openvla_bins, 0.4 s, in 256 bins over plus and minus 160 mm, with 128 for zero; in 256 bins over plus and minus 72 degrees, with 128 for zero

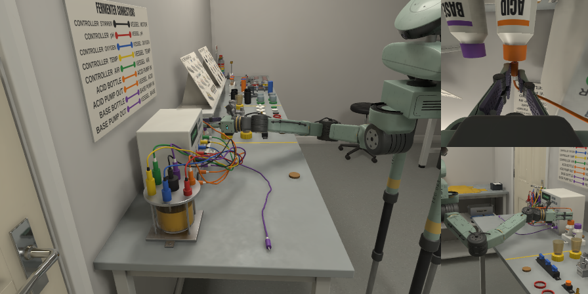R -78 -99 1265, -96 -2 27, -26 39 -89, 13. Base. Camera 528, -4 -93 -37

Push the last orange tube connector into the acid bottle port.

129 136 131 128 128 128 0 128 128 128
